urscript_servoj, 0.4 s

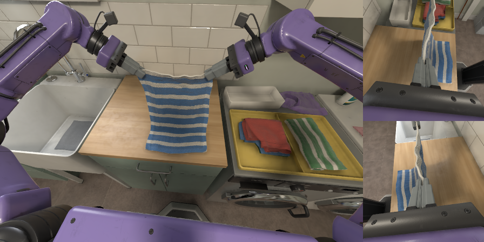R joints 118 46 82 93 -16 -71 148, 520 -44 321, 6 79 -61, 99 1 11, 3. L joints 110 62 93 92 -15 -93 151, 518 189 313, 8 -74 -66, -99 -1 -11, 3. Torso joints 707. Base. Head 6 52. Camera 125 8 566, 61 6 -79, 10 -99 0
servoj([2.0627, 0.7978, 1.4300, 1.6268, -0.2831, -1.2329, 2.5780]) # right
rq_move(247) # right
servoj([1.9194, 1.0764, 1.6307, 1.6068, -0.2603, -1.6272, 2.6359]) # left
rq_move(247) # left
set_torso([0.707])
set_base([0.000, 0.000, 0.0000])
set_head([0.1039, 0.9075])

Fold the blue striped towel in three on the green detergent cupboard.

servoj([1.9190, 0.7379, 1.4209, 1.5170, -0.3248, -1.1940, 2.4576]) # right
rq_move(255) # right
servoj([1.7874, 1.0086, 1.6122, 1.4979, -0.3170, -1.5608, 2.4894]) # left
rq_move(255) # left
set_torso([0.705])
set_base([0.000, 0.000, 0.0002])
